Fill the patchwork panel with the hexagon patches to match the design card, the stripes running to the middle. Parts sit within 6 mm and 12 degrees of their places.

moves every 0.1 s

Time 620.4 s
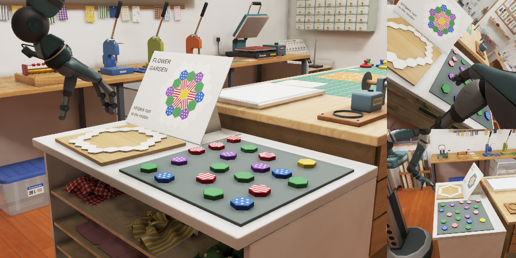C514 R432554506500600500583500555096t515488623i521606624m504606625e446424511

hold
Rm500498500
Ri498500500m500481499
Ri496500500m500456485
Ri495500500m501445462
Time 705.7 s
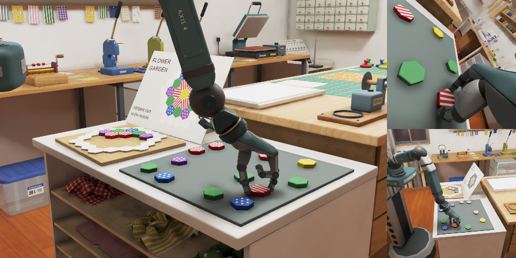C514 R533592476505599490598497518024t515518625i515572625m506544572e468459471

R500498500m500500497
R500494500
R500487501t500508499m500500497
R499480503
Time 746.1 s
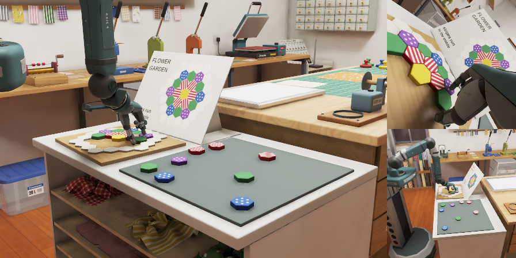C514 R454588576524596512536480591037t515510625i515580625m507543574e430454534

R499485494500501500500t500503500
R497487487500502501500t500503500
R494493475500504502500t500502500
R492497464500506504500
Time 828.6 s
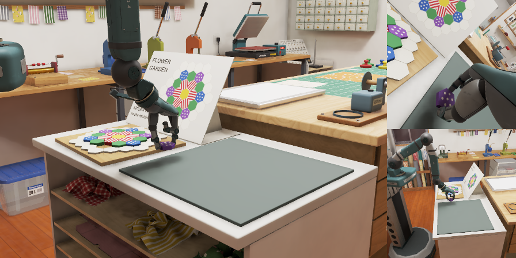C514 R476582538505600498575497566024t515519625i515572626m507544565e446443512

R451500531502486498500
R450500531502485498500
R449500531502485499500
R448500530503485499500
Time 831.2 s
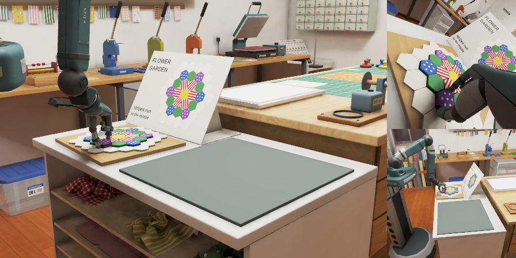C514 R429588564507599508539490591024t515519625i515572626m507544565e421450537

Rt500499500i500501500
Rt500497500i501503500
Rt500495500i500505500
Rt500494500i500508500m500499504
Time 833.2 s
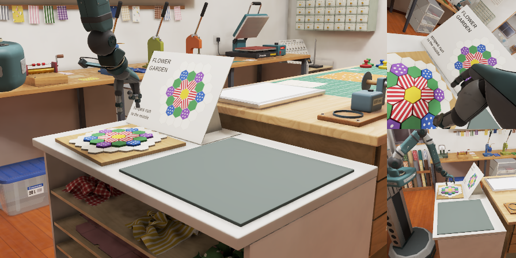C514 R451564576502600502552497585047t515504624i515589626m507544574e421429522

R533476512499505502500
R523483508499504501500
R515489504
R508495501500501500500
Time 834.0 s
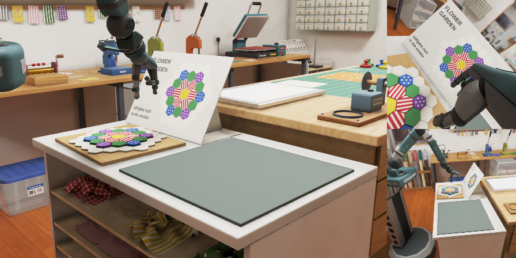C514 R461555580500600500557500582047t515504624i515589626m507544574e423427518

hold
hold
hold
hold
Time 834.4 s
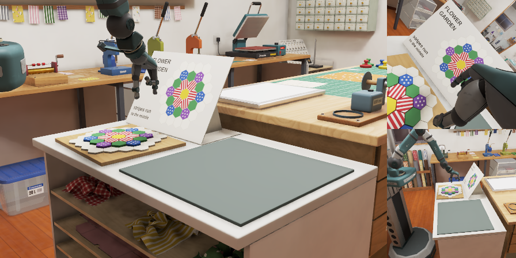C514 R461555580500600500557500582047t515504624i515589626m507544574e423427518

done
